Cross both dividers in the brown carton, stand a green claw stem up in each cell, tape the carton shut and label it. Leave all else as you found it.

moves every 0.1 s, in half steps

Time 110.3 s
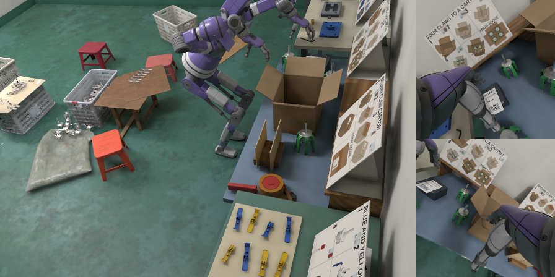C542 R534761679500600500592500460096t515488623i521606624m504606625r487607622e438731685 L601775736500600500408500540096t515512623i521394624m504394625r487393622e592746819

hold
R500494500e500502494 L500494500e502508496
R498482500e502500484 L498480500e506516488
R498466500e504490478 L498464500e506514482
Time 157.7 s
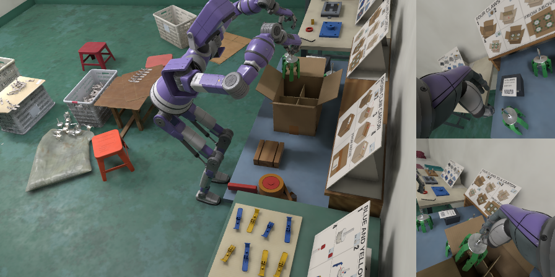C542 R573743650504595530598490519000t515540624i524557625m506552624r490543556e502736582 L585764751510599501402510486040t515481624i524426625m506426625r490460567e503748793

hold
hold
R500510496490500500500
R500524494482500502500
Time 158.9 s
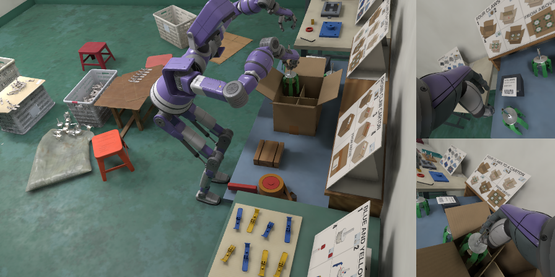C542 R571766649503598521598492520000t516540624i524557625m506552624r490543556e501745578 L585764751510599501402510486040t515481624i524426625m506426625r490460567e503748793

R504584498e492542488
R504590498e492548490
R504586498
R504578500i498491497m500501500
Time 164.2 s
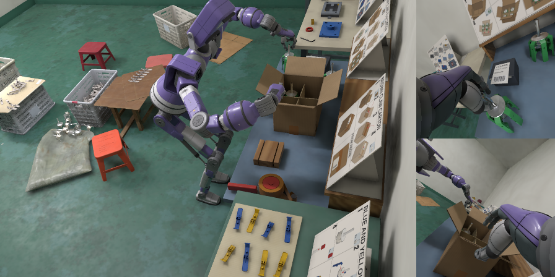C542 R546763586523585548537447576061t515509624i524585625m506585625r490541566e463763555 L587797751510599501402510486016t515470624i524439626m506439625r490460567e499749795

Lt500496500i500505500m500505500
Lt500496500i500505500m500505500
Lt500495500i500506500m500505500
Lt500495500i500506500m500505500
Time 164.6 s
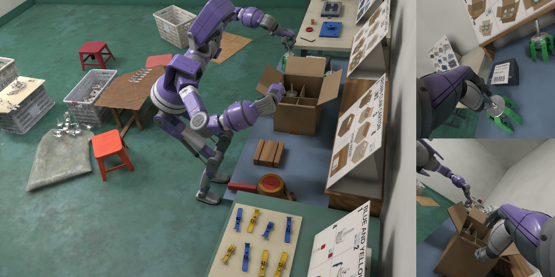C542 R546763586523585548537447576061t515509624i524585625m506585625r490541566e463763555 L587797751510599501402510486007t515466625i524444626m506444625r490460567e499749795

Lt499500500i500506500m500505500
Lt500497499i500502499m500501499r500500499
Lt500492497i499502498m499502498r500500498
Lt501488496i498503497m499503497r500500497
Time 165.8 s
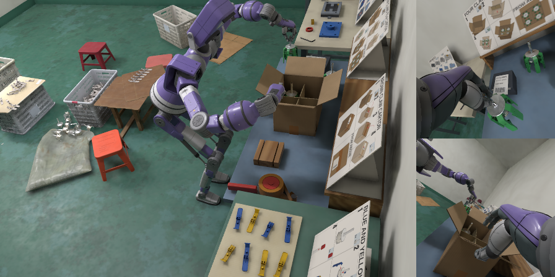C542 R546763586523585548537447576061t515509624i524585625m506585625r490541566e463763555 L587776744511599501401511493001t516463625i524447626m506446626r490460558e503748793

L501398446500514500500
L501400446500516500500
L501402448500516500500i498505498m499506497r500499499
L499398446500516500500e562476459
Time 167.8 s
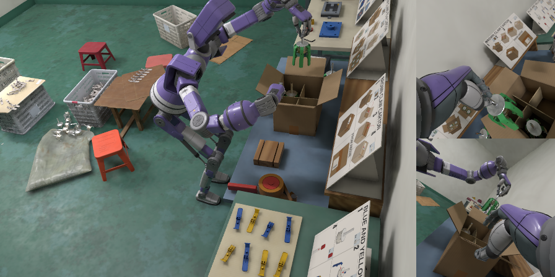C542 R546763587523585548537447576061t515509624i524585625m506585625r490541566e463763555 L586726652507600493432510572000t516462624i524448625m506447625r489457556e549726732

L499522392500530498500
L499530394500530498500
L499542394498530500500
L501548398498528500500
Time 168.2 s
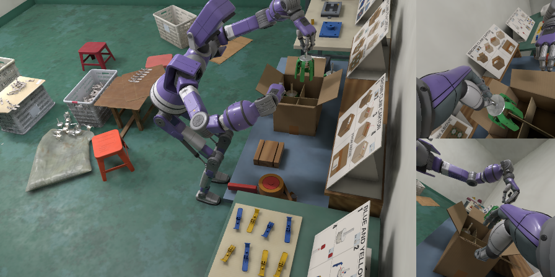C542 R546763587523585548537447576061t515509624i524585625m506585625r490541566e463763555 L586733630505600491449510585000t516462624i524448625m506447625r489457556e550728715

L501550400498528500500e495516424
L499548404498526498500t497490496i499504499
L499540424498520498500
L499528448500514500500
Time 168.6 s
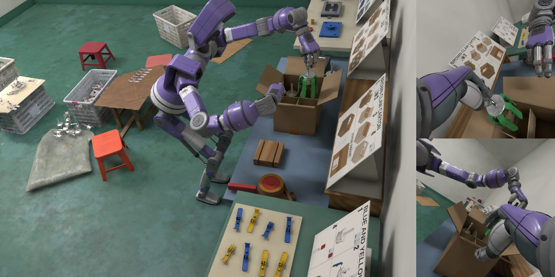C542 R546763586523585548537447576061t515509624i524585625m506585625r490541566e463763555 L586743612504599490464510593000t515462624i524448625m506447625r489457556e548732699

L500512474500508500500
hold
hold
hold
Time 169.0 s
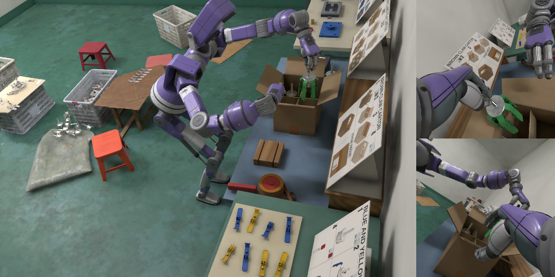C542 R546763587523585548537447576061t515509624i524585625m506585625r490541566e463763555 L586744609503599490466510594000t515462624i524449625m506447625r489457556e547732695

hold
L496514504498500498500
L492528508496500496500
L498540506496500496500
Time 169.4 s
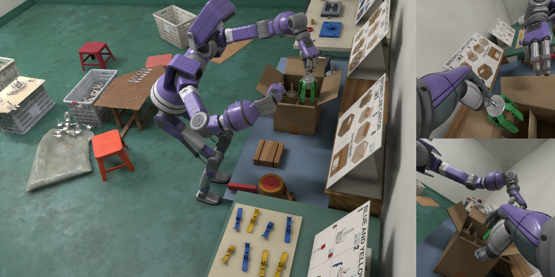C542 R546763587523585548537447576061t515509624i524585625m506585625r490541566e463763555 L585747610505599489466512593000t515462624i524449625m506447626r489457556e549735699

L504544502
L508548496
L510546494
L508550496
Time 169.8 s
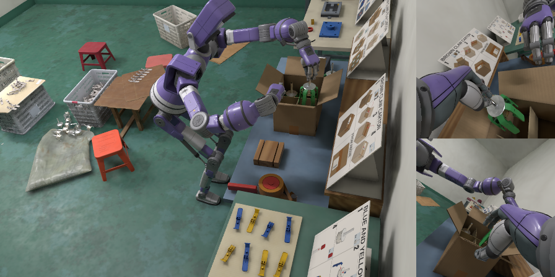C542 R546763586523585548537447576061t515509624i524585625m506585625r490541566e463763555 L587757610506599488467513593000t515462624i524449625m506446626r489457556e551742701

L502550500e506524514
L498562502
L498572502
L496584502
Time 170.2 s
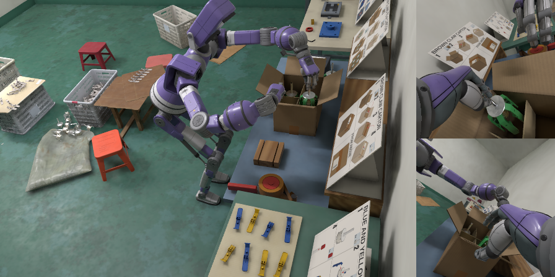C542 R546763587523585548537447576061t515509624i524585625m506585625r490541566e463763555 L587771610506599488467513593000t515462624i524449625m506446626r489457556e552749704

L496588502
L494588502
L494576502e500538514
L498558502
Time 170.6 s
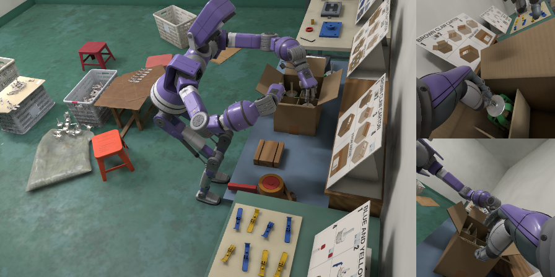C542 R546763587523585548537447576061t515509624i524585625m506585625r490541566e463763555 L586789610506599488467513593000t515462624i524449625m506446626r489457556e552759707

L500542500
L498532500
L498528500
L500518500
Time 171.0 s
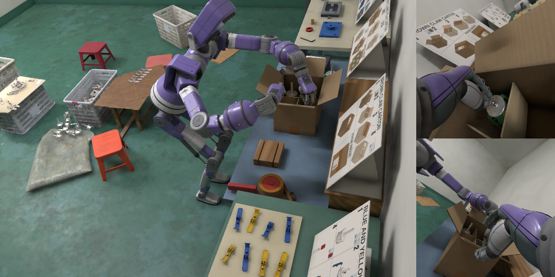C542 R546763587523585548537447576061t515509624i524585625m506585625r490541566e463763555 L585795610506599488467513593000t515462624i524449625m506447625r489457556e552763708

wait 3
Lt499495499i500501500m500504498
Lt500499500i500499500m500501500
Lt500501500m500499500
Lt500501500i500498500m500498500
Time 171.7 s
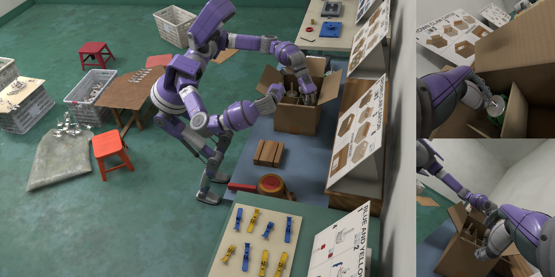C542 R546763587523585548537447576061t515509624i524585625m506585625r490541566e463763555 L586796610506599488467513593003t515464624i524448625m506446626r489457556e552763708

Lt500502500i500497500m500497500
Lt500502500i500497500m500497500
Lt500509500i500488500m500489500r500501504
Lt500515499i500484500m500485499r500501505
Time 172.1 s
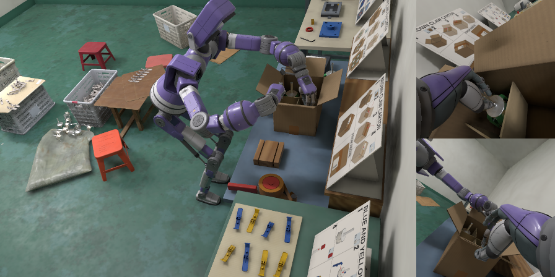C542 R546763587523585548537447576061t515509624i524585625m506585625r490541566e463763555 L585796610506599488467513593016t515470625i524440625m506438626r489458558e552763708

Lt500515500i500482500m500484500r501501505
Lt500509500r501501505
Lt500503500r500501504
Lr500501504
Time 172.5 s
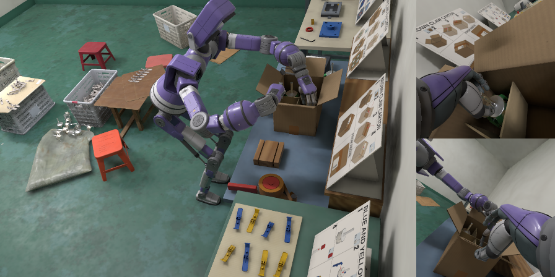C542 R546763587523585548537447576061t515509624i524585625m506585625r490541566e463763555 L585796610506599488467513593041t515481624i524426625m506425626r490459564e552763708

hold
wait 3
L500488500
L500466500
L504442506500498500500
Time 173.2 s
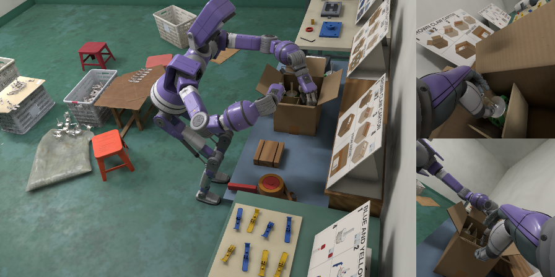C542 R546763587523585548537447576061t515509624i524585625m506585625r490541566e463763555 L585793610506599488467513593041t515481624i524426625m506425626r490459566e552762708

L510424516500494500500
L518416530500488502500e506452518
L528414546500482502500e506450528
L535418556500480500500e506452530
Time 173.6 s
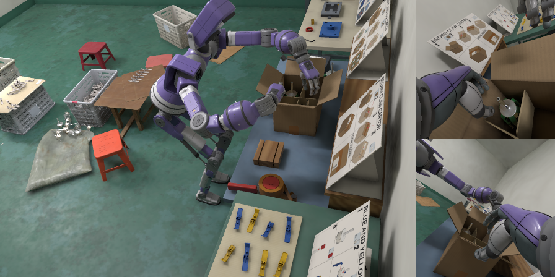C542 R546763587523585548537447576061t515509624i524585625m506585625r490541566e463763555 L589776616506599489459513590041t515481624i524426625m506425626r490459566e553753711

L539420562500478500500
L541428568502474502500
L547438576502472502500
L551456583500470500500
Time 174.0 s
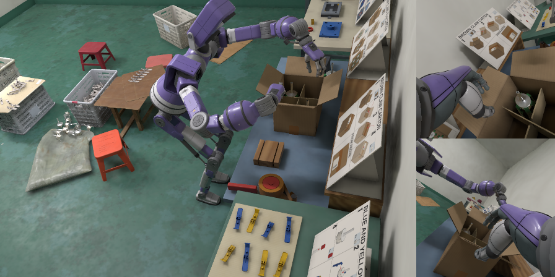C542 R546763587523584548537447576061t515509624i524585625m506585625r490541566e463763555 L598761630507599490444512582041t515481624i524426625m506425626r490459566e553745718

L555470589500468500500
L555484591500466500500e497486548
L557494591502466502500e496488544
L555504589502466502500e496494540
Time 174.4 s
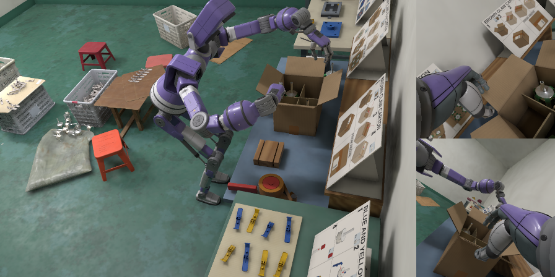C542 R546763587523585548537447576061t515509624i524585625m506585625r490541566e463763555 L609757649509599492426512566041t515481624i524426625m506425626r490459566e553742728

L557512593502466500500
L553522589500468500500
L553536587500468500500
L549554579500470500500
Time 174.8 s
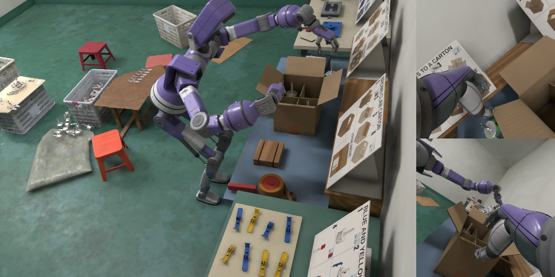C542 R546763587523585548537447576061t515509624i524585625m506585625r490541566e463764555 L621761668510599494412511546041t515481624i524426625m506425626r490459566e552744737

L545568570502474500500
L539576564502476500500
L537582560500478502500e494528524
L531574550500480500500
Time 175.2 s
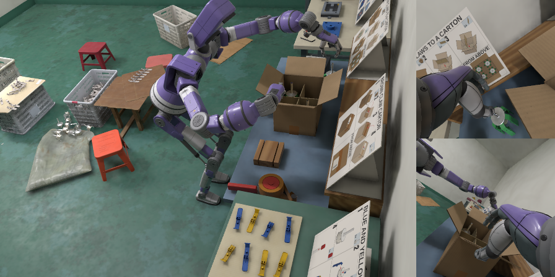C542 R546763587523585548537447576061t515509624i524585625m506585625r490541566e463763555 L629776682510599497405510530041t515481624i524426625m506425626r490459566e550751743

L524554538500486500500
L514534522500492500500
L506514510
hold
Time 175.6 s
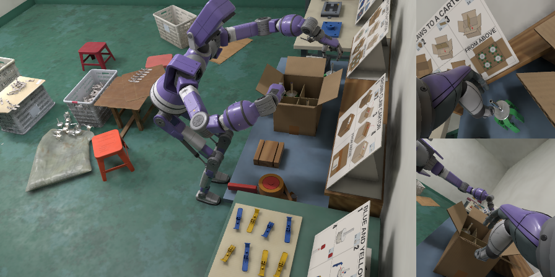C542 R546763587523585548537447576061t515509624i524585625m506585625r490541566e463763555 L633784688510599497403510523041t515481624i524426625m506425626r490459566e550754744

hold
L500498498
L502506500t500495500i500505500m501505500
L508522500
L510538502t500495500m500506500
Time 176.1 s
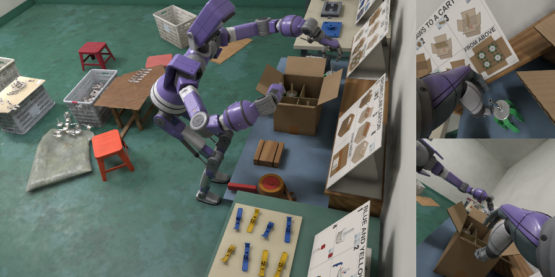C542 R546763587523585548537447576061t515509624i524585625m506585625r490541566e463763555 L634786688510599497403511523034t515478624i524429625m507429626r490459566e550755744

L508546502t500496500i500505500m500506500
L504544502t500497500i500505500m500506500
L500540500t500497500i500505500m500506500
L500528498t500496500i500505500m500506500
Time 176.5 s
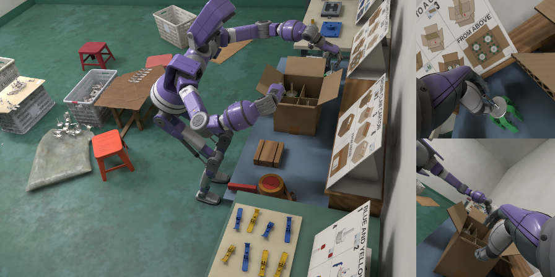C542 R546763587523585548537447576061t515509624i524585625m506585625r490541566e463763555 L635795688510599497403510523024t515474624i524435625m506436626r490459566e549759744

L500512500t500496500i500505500m500506500
L500502500t500496500i500505500m500506500
Lt500496500i500505500m500506500
Lt500496500i500505500m500506500
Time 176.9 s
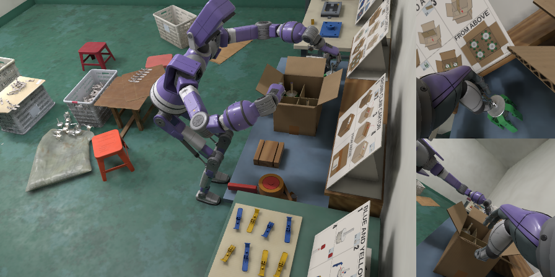C542 R546763587523585548537447576061t515509624i524585625m506585625r490541566e463763555 L635797688510599497403510523014t515470624i524440625m506442626r490459566e549760744

Lt500496500i500505500m500506499
Lt500496500i500505500
Lt500495500i500505500
Lt500498499i499501499
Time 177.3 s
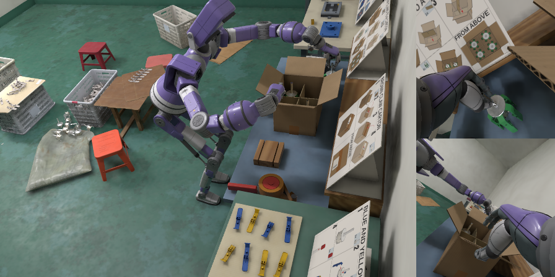C542 R546763587523585548537447576061t515509624i524585625m506585625r490541566e463763555 L635797688510599497403510523004t515466625i524446626m507447625r490459566e549760744

Lt500494498i499502498m499504498r500500498
Lt500493498r500500497
hold
Lt500493498i499503499m500504498r500500497
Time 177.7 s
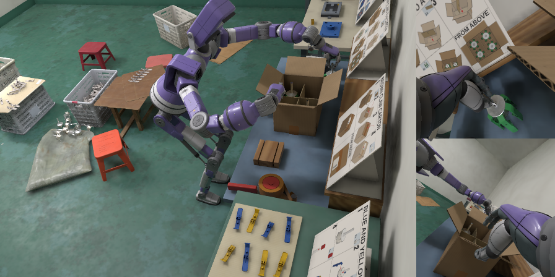C542 R546763587523585548537447576061t515509624i524585625m506585625r490541566e463763555 L635797688510599497403510523003t515464624i524446625m506448625r490459563e549760744

Li499504499r500500497
hold
Lr500500497
hold
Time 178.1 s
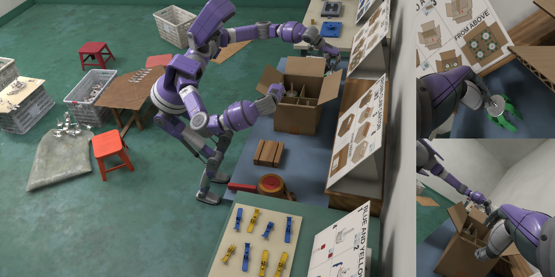C542 R546763587523585548537447576061t515509624i524585625m506585625r490541566e463763555 L635797688510599497403510523002t515464624i523446625m506448625r490459560e549760744

hold
L500480500r500499498
L500456500
L500428500t500493498m500504498e504462498
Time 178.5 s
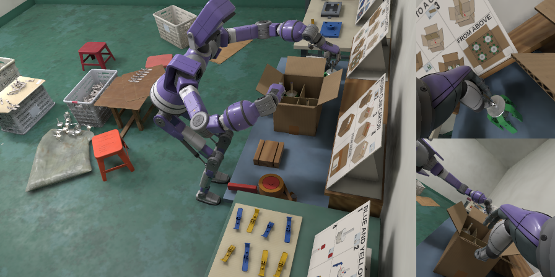C542 R546763587523585548537447576061t515509624i524585625m506585625r490541566e463763555 L635793688510599497403511523002t515464624i523446625m506448625r490459557e550758744

L500414500r500499499
L500396500t500491497m500505498
L500392500t500490497i499504499r500499499
L500388500i499505499m499506498
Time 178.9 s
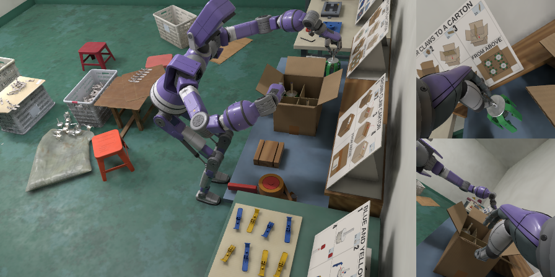C542 R546763587523585548537447576061t515509624i524585625m506585625r490541566e463763555 L635773688510599497403511523002t515464624i524446625m507449625r490457556e551749741

L498388500m499506497
L500392500i499505498
L500390500e496432464
L498390496
